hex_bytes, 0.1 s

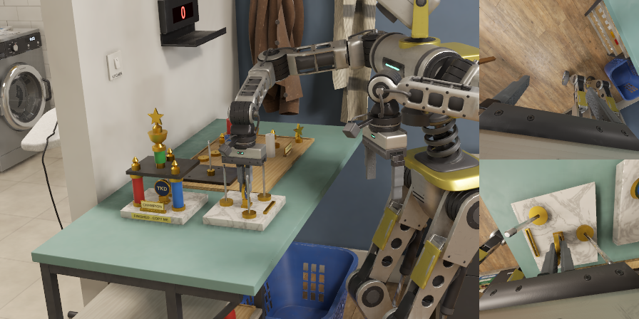R -20 713 1768, 0 100 0, -93 0 36, 7. L 274 563 1386, 0 100 0, -26 0 96, 110. Base. Camera 793, -2 34 94, 100 5 0

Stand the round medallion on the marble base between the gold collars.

800803805800800800C79800800800800800800000800800800
